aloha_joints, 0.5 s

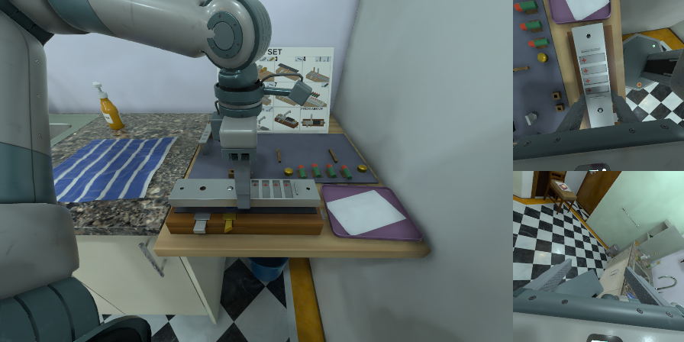R joints 147 -7 0 117 118 -75 36, -145 -1 443, -37 78 -51, 60 61 52, 128. L joints 136 40 -105 132 126 -80 16, 383 163 74, 0 0 -100, -92 -38 0, 58. Torso joints 528. Base. Head 22 39. Camera 132 34 349, 72 30 -63, 38 -92 0
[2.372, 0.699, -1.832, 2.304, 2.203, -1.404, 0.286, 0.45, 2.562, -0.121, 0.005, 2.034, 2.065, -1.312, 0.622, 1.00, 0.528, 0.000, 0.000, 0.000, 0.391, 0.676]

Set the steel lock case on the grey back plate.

[2.355, 0.699, -1.846, 2.327, 2.174, -1.380, 0.301, 0.35, 2.562, -0.121, 0.005, 2.034, 2.065, -1.311, 0.622, 1.00, 0.528, 0.000, 0.000, 0.000, 0.391, 0.676]
